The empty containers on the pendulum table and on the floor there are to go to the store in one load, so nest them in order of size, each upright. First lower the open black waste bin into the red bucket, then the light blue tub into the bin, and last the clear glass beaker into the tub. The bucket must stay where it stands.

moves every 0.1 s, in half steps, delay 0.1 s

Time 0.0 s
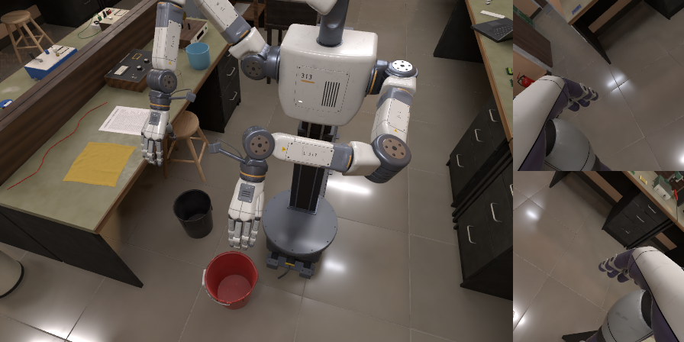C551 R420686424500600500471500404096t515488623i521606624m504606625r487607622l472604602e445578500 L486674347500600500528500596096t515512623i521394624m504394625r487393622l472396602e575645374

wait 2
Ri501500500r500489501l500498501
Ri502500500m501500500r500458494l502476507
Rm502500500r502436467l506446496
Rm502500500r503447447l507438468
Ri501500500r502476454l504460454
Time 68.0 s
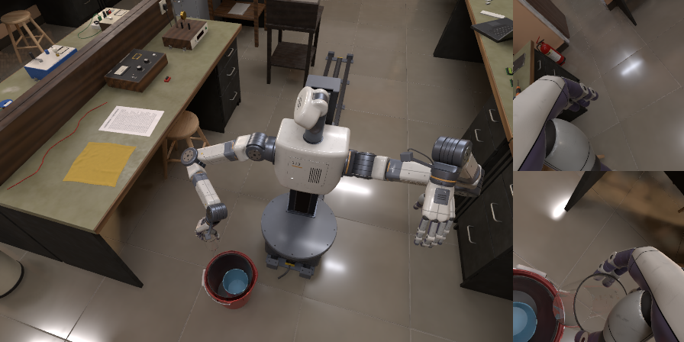C551 R438830417523597495405524521064t515509624i524589625m507588625r490543556l478542551e419774491 L610696357500600500525500597096t515512623i521394624m504394625r487393622l472396602e668707404

R500548500e501546502 L500548500e503546501
R500540500e500540500 L500540500e500540500
R500538500e500540500 L500540500e500540500
R500538500e500540500 L500538500e499540498
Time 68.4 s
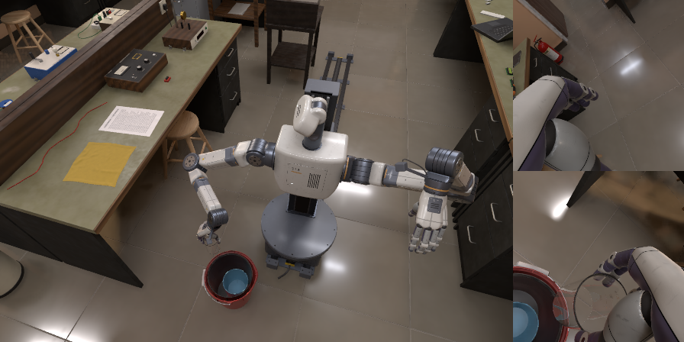C551 R438840417523597495405524521064t515509624i524588625m507588625r490543556l478542551e419783491 L610706357500600500525500597096t515512623i521394624m504394625r487393622l472396602e669716404

R500528500e497536499 L500530500e496534498
R500514500e496522498 Le494518499
R500502500
hold
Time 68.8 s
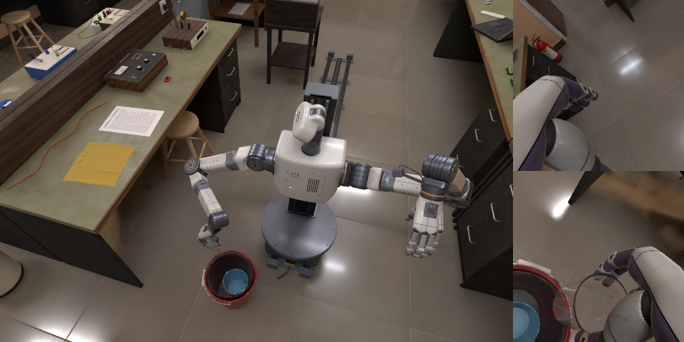C551 R438845417523597495405524521064t515509624i524589625m507588625r490543556l478542551e419790491 L610711357500600500525500597096t515512623i521394624m504394625r487393622l472396602e668723403

hold
hold
R526528485500502500500
R550558467500504500500
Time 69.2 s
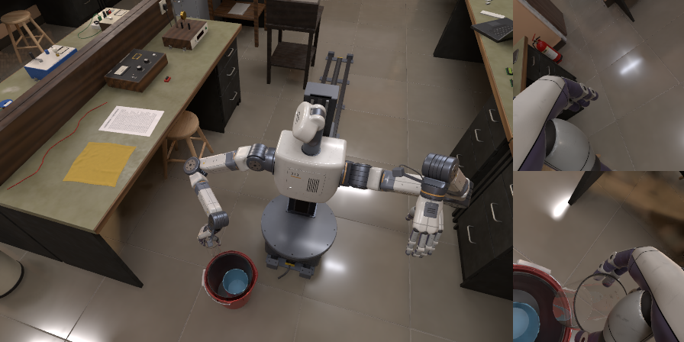C551 R438845417523597495405523521064t515509624i524589625m507588625r490543556l478542551e419790491 L610711357500600500525500597096t515512623i521394624m504394625r487393622l472396602e668723403

R568576455500506500500
R568578455500506500500
R568584458500506500500
R561590462498506501500
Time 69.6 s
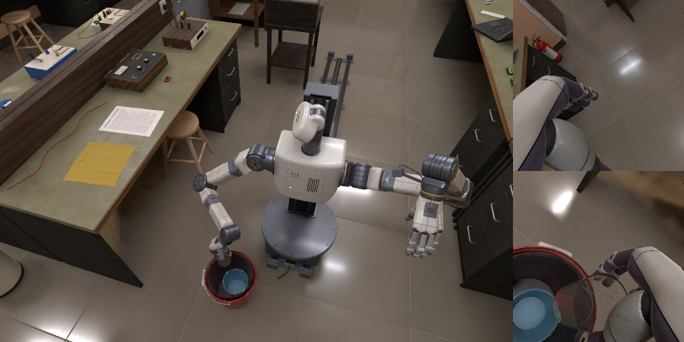C551 R452861408523597495406524525064t515509624i524589625m507588625r490543556l478542551e428809481 L610711357500600500525500597096t515512623i521394624m504394625r487393622l472396602e668723403

R549600469e550550470
R539606475e546540478
R523610484499502498500e540534487
R514614493e539532493
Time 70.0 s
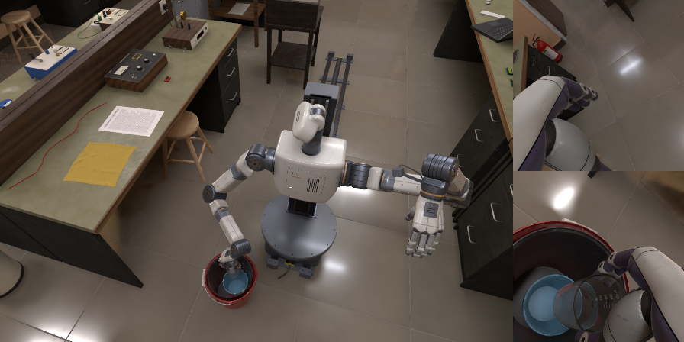C551 R461882402523597494407523527064t515509624i524589625m507588625r490543556l478542551e439820473 L610711357500600500525500597096t515512623i521394624m504394625r487393622l472396602e668723403

R504614499e535526495
R500612500e536524492
R498600501e534522489
R498576501e528518491
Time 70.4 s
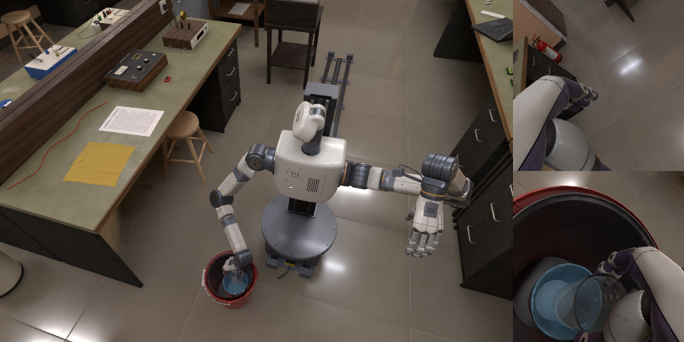C551 R462906401523597494407524528064t515509624i524588625m507588625r490543556l478542551e448826471 L610711357500600500525500597096t515512623i521394624m504394625r487393622l472396602e668723403

R498542501e515508494
hold
hold
Rt503527496m500485498
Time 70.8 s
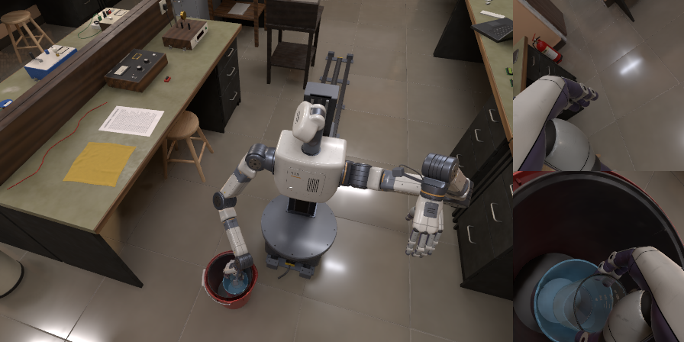C551 R462914401523597493407524527064t515509624i524588625m507588625r490543556l478542551e451829470 L610711357500600500525500597096t515512623i521394624m504394625r487393622l472396602e668723403

R498504501
R498526501
R499550503
R499562503499500503500
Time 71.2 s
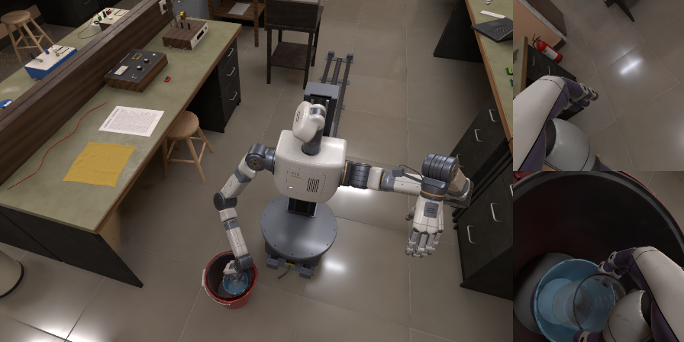C551 R462918401523597493407524528064t516509624i524589625m507588625r490543556l478542551e452829470 L610711357500600500525500597096t515512623i521394624m504394625r487393622l472396602e668723403

R498564501
R500560500
R500558500
R498556501
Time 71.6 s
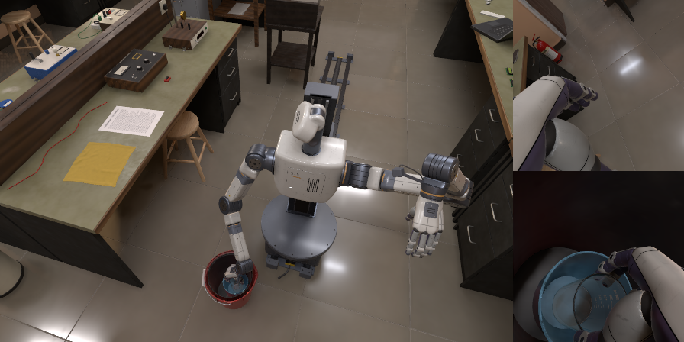C551 R462931402522597493407523528064t517509624i524589625m507588625r490543556l478542551e459832466 L610711357500600500525500597096t515512623i521394624m504394625r487393622l472396602e668723403

R500556500t500527496i498486500
R500550500
R500544500
R500536500
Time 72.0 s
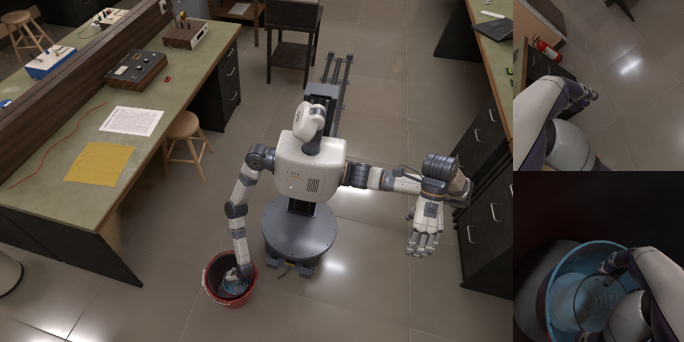C551 R462943402522597493407523527064t516509624i523589626m507588625r490543556l478542551e466834460 L610711357500600500525500597096t515512623i521394624m504394625r487393622l472396602e668723403

R500528500t501520498i499489500m500489499
R500518500t500507500i500496500m500496500
Rt500499500i500501500m500501500
Rt500497500i500503500m500503500
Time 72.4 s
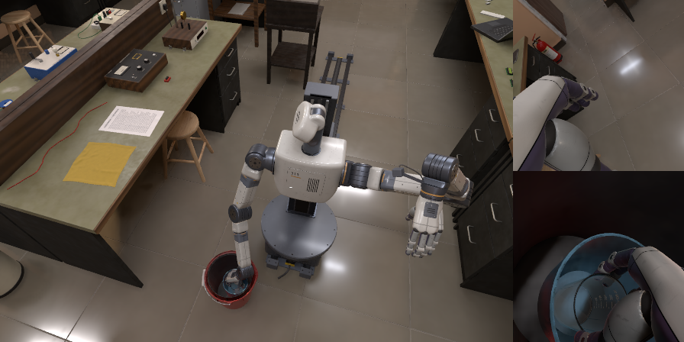C551 R462948402522597493407523527066t516509624i524589626m506589626r490543556l478542551e472835455 L610711357500600500525500597096t515512623i521394624m504394625r487393622l472396602e668723403

Rt500496500i500505500m500504500
hold
Ri500501500m500501500
Rt500496500i500496500m500498500r500498502l500499502
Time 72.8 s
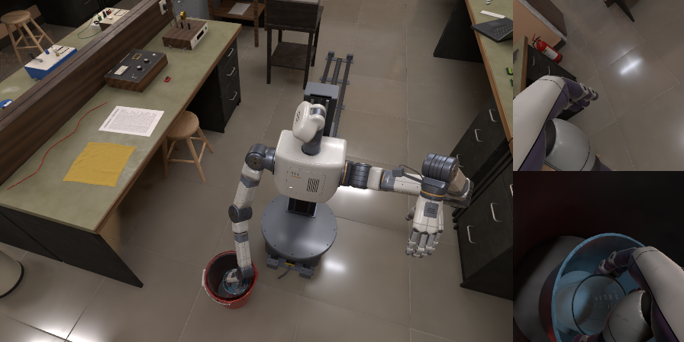C551 R462948402522597493407523528074t516505624i524594626m506593626r490543556l478542551e472835455 L610711357500600500525500597096t515512623i521394624m504394625r487393622l472396602e668723403

Rt500497500i500496500r500499504l500499503
Rt500498500i500498500r500497505l501498506
Rr500499506l500499504
R500496500t500501500l500500503
R500474500r500501503l500500502e468496520
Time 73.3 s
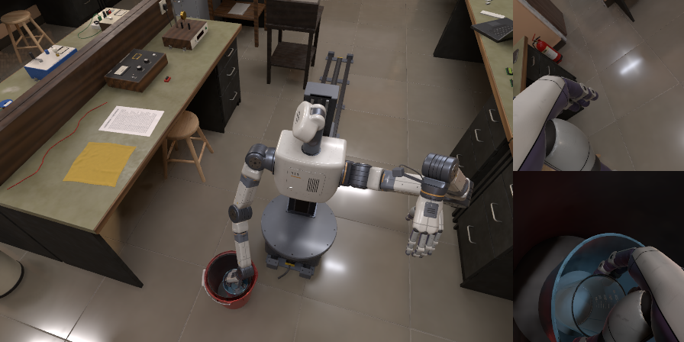C551 R462948402522597493407523528074t515502624i524591626m506591626r490540561l478540556e472835455 L610711357500600500525500597096t515512623i521394624m504394625r487393622l472396602e668723403

R500448500501500497500r500500502
R498434501
R501432502l501500501
R500418500r500500501
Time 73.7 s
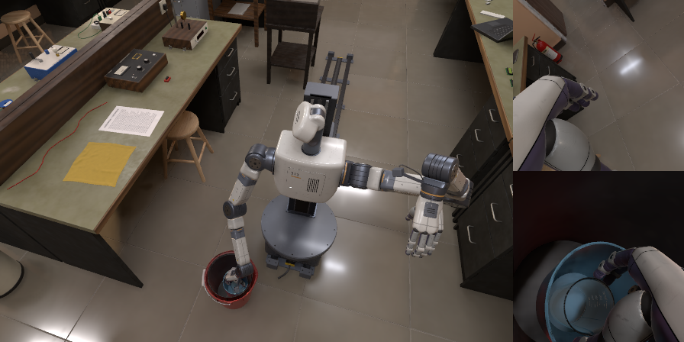C551 R462939402523597493407524528073t516503624i524591626m506591626r490540564l478540558e463834461 L610711357500600500525500597096t515512623i521394624m504394625r487393622l472396602e668723403

R500404500
R500394500r500500501l500499501e447476532
R500390500e449474525
R500388500e455474519
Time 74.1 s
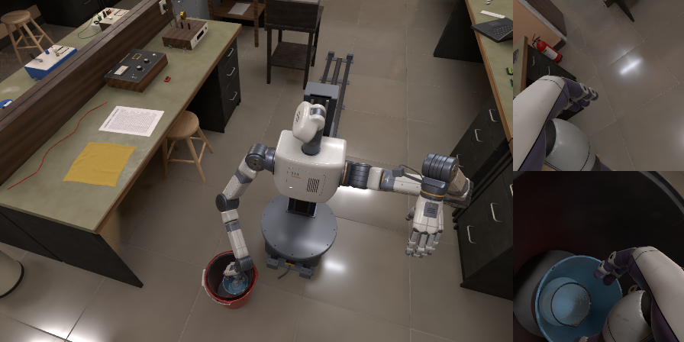C551 R462920402523597493407524528073t516503624i524591626m506591626r490540565l479540558e453830469 L610711357500600500525500597096t515512623i521394624m504394625r487393622l472396602e668723403

R499388498e460474516
R500388500e465474510
R505390497t499494500i500506500m500506500e470478502
R519394492t500485499i500512500m500516500e483486490
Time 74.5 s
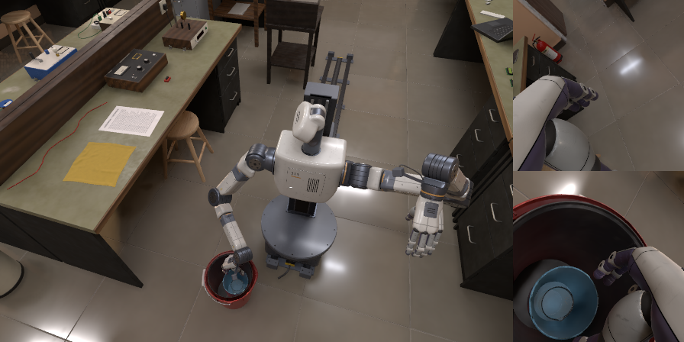C551 R462896402523597493407524527073t516503624i524591626m506591626r490540566l478539559e445824473 L610711357500600500525500597096t515512623i521394624m504394625r487393622l472396602e668723403

R537398487e497496475
R556410483i500508499e515506463
R572424477i500503499e506494435
R570440478t500499500e480462412
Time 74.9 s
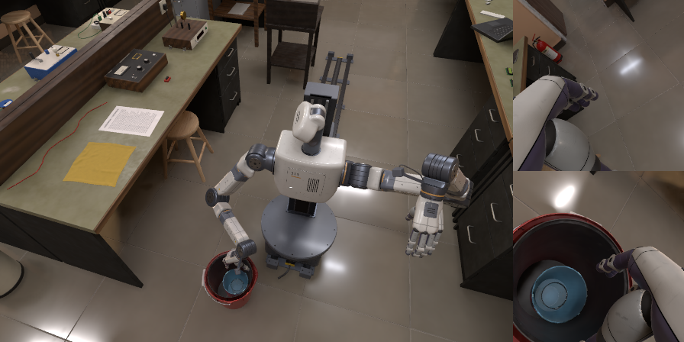C551 R469875399523597493407524527096t515489623i524603625m506606626r490540566l478539559e443823469 L610711357500600500525500597096t515512623i521394624m504394625r487393622l472396602e668723403

R557452480e465442407
R532474490i500501500e475456439
R512490496
hold
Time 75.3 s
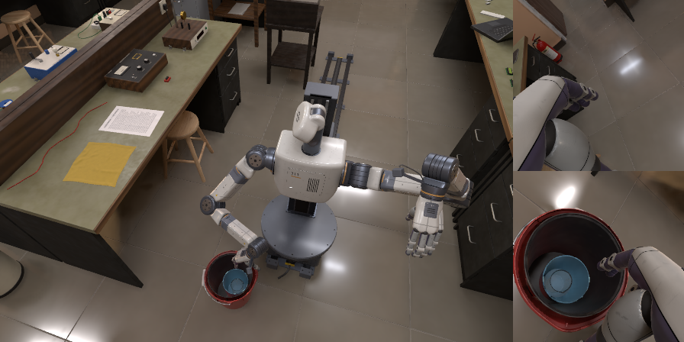C551 R481865396522597493407524527096t515487623i524606624m506607626r490540566l478539559e439815453 L610711357500600500525500597096t515512623i521394624m504394625r487393622l472396602e668723403

hold
hold
hold
hold
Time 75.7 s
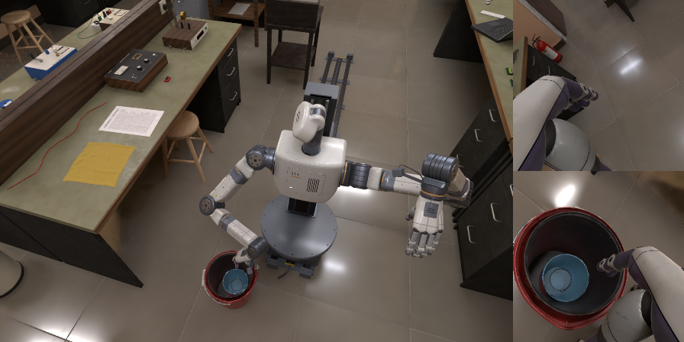C551 R481865396523597493407524527096t515488623i524605625m506607626r490540566l478539559e439815452 L610711357500600500525500597096t515512623i521394624m504394625r487393622l472396602e668723403

hold
hold
hold
hold
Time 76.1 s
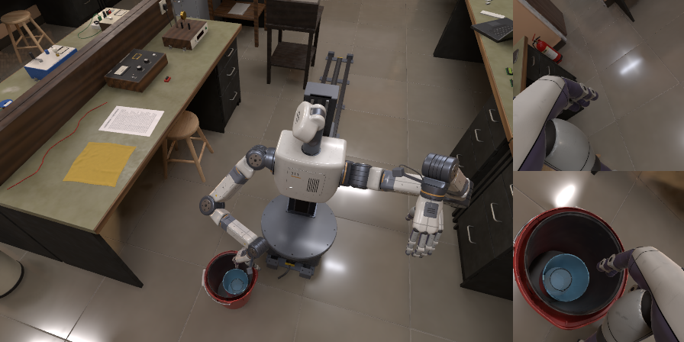C551 R481865396523597493407524527096t515488623i524604625m506607626r490540566l478539559e439815452 L610711357500600500525500597096t515512623i521394624m504394625r487393622l472396602e668723403

done
